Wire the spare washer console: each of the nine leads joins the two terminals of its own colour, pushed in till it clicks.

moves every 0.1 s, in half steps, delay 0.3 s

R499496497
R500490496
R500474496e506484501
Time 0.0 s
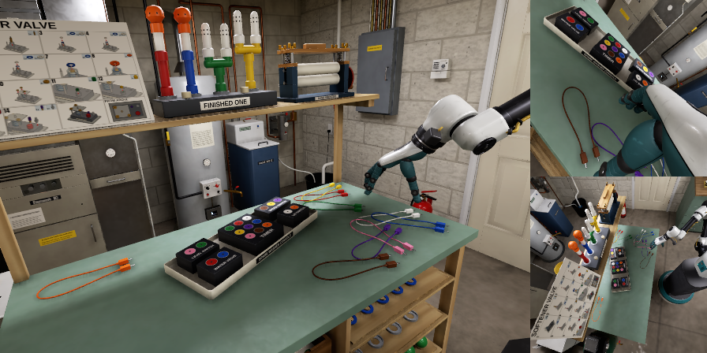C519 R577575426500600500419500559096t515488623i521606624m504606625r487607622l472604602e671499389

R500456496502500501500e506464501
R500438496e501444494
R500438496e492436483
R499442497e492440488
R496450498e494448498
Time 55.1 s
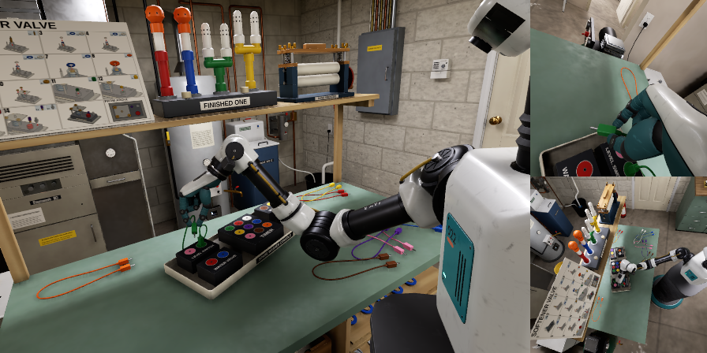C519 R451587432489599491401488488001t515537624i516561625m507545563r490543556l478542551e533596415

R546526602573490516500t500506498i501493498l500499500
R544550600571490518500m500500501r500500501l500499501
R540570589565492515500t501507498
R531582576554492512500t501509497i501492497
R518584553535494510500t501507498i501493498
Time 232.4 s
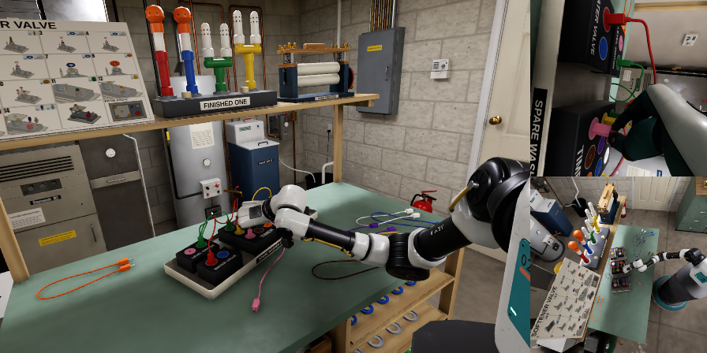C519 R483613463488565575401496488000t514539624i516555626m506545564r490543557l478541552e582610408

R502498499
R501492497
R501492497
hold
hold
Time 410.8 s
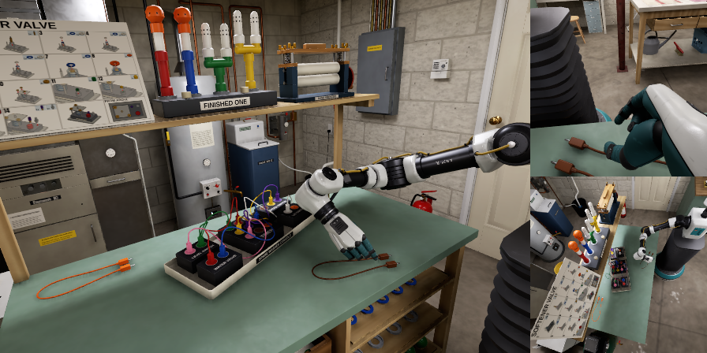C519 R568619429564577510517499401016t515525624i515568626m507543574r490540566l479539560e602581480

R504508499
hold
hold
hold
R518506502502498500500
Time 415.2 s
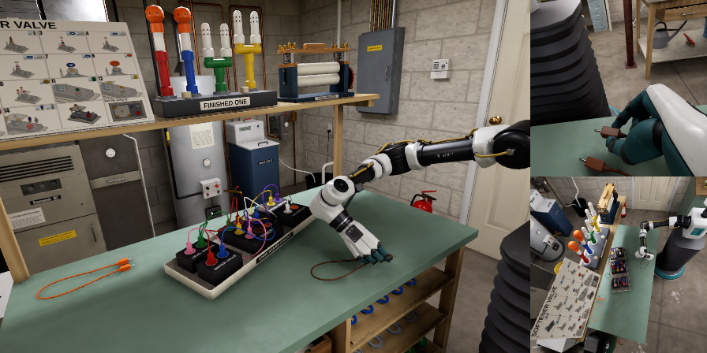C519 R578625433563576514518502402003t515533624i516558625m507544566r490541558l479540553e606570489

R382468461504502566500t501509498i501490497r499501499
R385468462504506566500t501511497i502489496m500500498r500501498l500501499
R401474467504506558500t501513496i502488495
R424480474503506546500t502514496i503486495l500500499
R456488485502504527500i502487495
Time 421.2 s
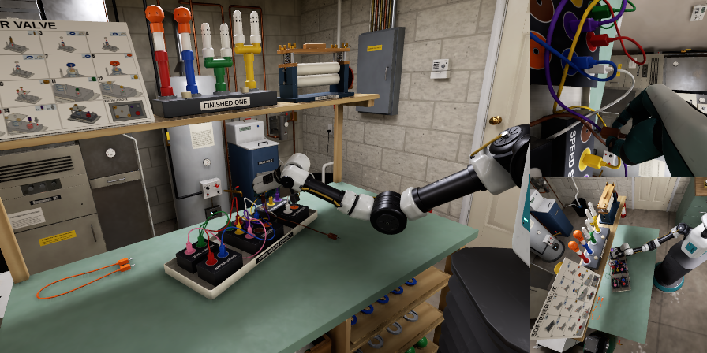C519 R494609514489572568401496489004t515532624i516557625m507545563r490543556l478541551e586598445

R503494498
hold
hold
R503496498
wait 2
R500506500504500495500
R498514501505500490500
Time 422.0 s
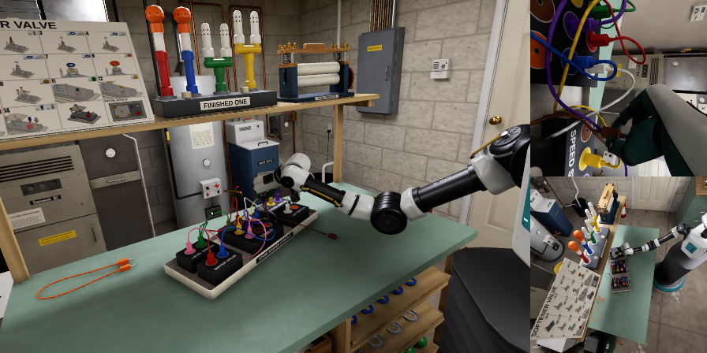C519 R494609514489572568401496489003t516532624i516557625m506544564r490543557l479541552e586598445

R497518499505500490500
R501512497
R502508496
R503508498
R503508498
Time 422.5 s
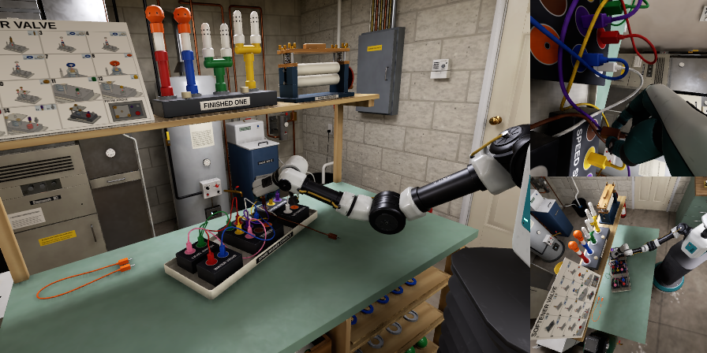C519 R494612515493571570401502489003t516532624i516557625m506544564r490543557l479541552e585597444

R503508498t501507499i501493498
Rt501508498i501492497
Rt502510498i502490497m500501499r500500499
Rt502511497i502489496l500500499
R502502499t502512496i502487495
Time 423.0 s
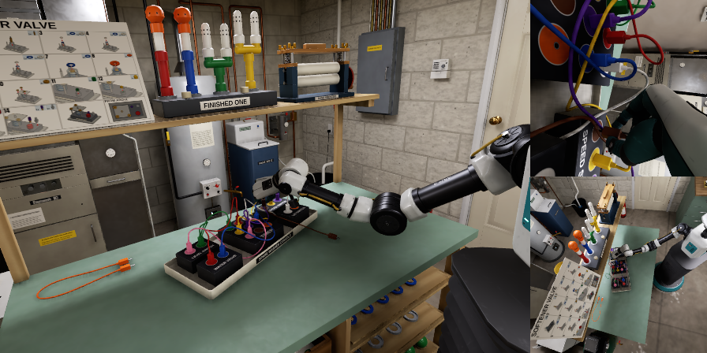C519 R494614514493570571401502489003t515533624i516557626m506544564r490543557l479541552e585598444

Rt502513496i502486495m500500499
R502498499
R502490499
R505484497r500501499
R513482494t502511497i502488496
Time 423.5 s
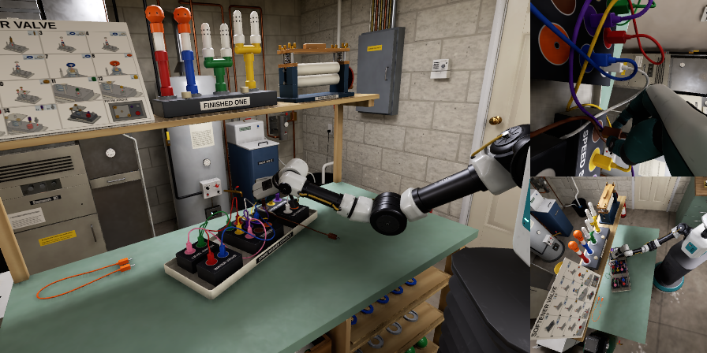C519 R494614515493570571401502489003t515533624i516557625m506545563r490543557l478541551e585598444

R522486491t501507498i501493497
R529490489t501505499i501494498m500500501r500499500
R523494492r500499501l500500501
R514496496m500499502
Rr500500501
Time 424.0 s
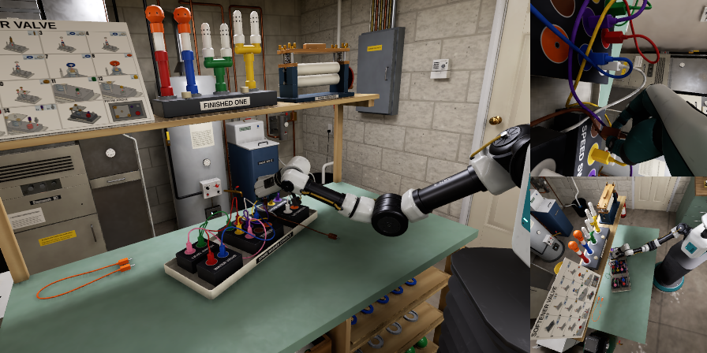C519 R497612513493571570401502489003t516533624i516558625m506545563r490543556l478541551e588600444

hold
hold
R492494498
R482494502
R476496503
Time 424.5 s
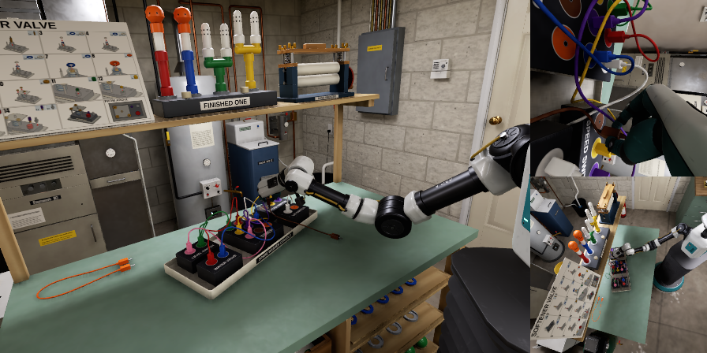C519 R499612513493571570401502489003t516532624i516558625m507544565r490543557l478541552e589601445

R479496504
R487500501
R496502500
R502506499
R503506498
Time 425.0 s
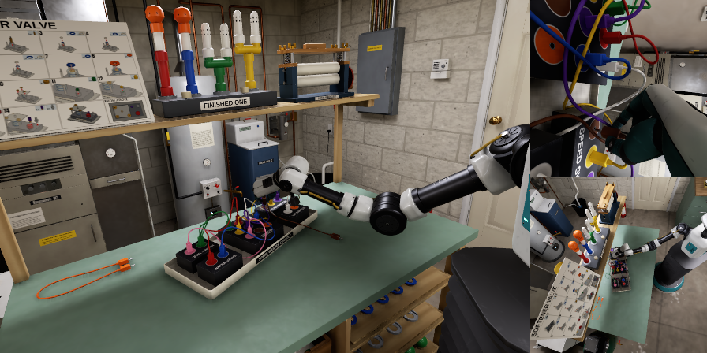C519 R494612514494571570401502489003t516532624i516557625m507544565r490543557l478541552e585598444

R503506498
R502506496
Rt500507498i501492498l501500501
Rt500509497i501491497m500501499l501500500
Rt501510497i502489496r500500499
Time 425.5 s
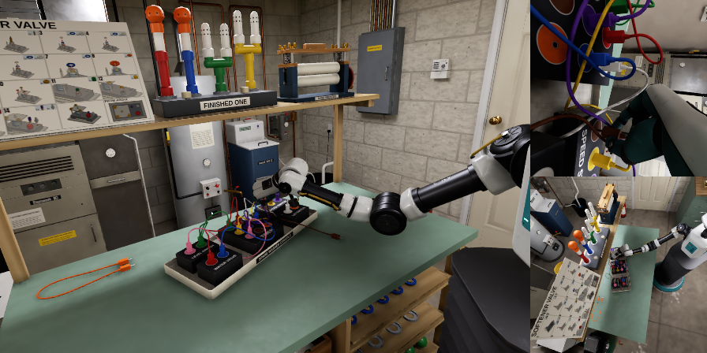C519 R494614515493571571401502489003t515532624i516557625m507544565r490543557l478541552e585598444

Rt501511497i502488496l500500499
Rt501513496i502487495m500500499
Rt503522492i504478490
Rt505532486i507468483
R503502498t505533485i507467482
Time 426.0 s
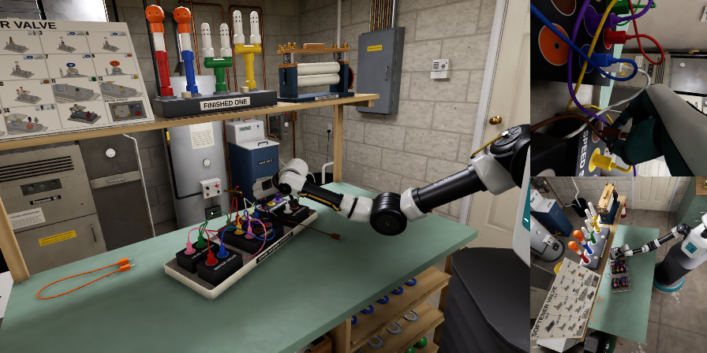C519 R494614514493570571401502489003t514533624i516557625m507545564r490543557l478541552e585598444

R506506498
R506510498t505533484
R506516498
R507518500
R507518500
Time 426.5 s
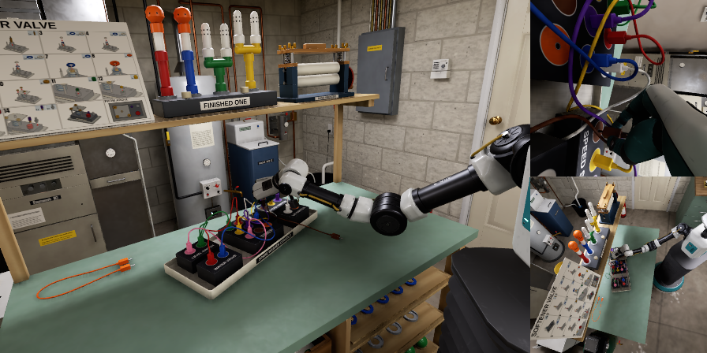C519 R494615514493570571401501489001t514534624i516557625m507545563r490543557l478541551e585598444

R507520500
R508524502
R510528501
R510530501
R509526499t506532485i507465481r499501499
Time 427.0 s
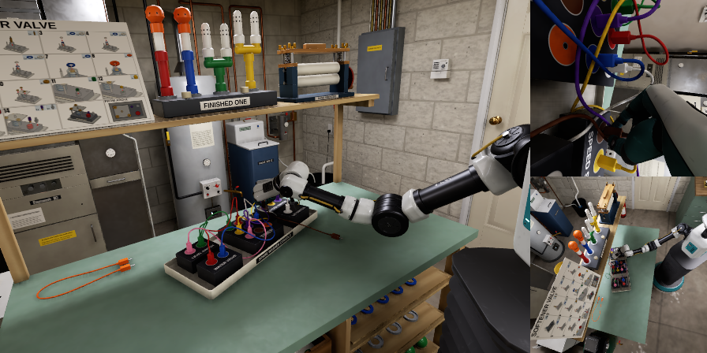C519 R494616514492570571401500489001t513535623i516557626m507545563r490543557l478541551e586599444

hold
hold
hold
R507514500
R504506500
R502496499
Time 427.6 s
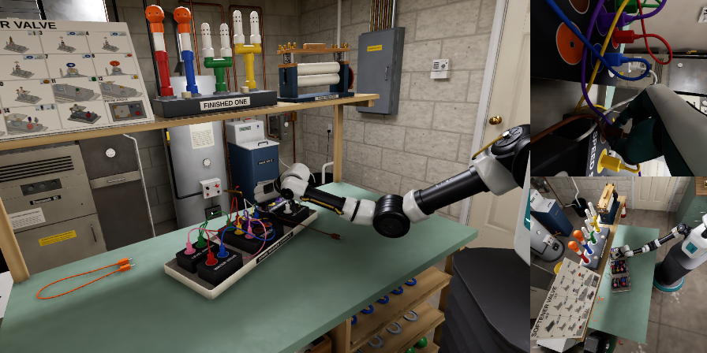C519 R494618514492570571401500489001t512536623i516558626m507545563r489543556l478541551e587600444

R501490497
R502490496
hold
hold
R503492498
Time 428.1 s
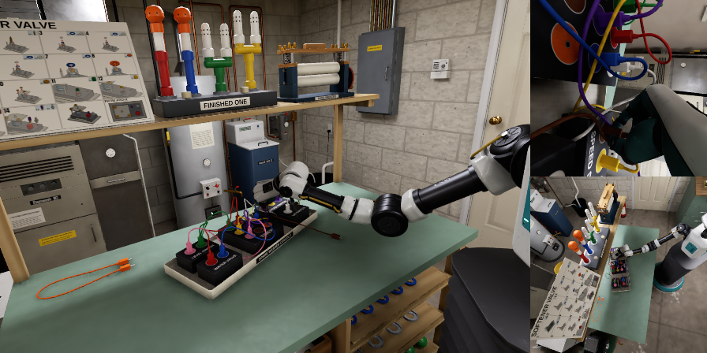C519 R494617515493571570401502489001t514535624i516557626m507545563r489543556l478541551e586599444

Rt504524490i505475488m500500502r500499502l500500501
Rt502505498i501495497m500497504r500499503l501498505
Rt501492501i500509500m500499509r500498508
Rt500490501i499511500r500498507l501498506
Rt500489501i499511500m500501505
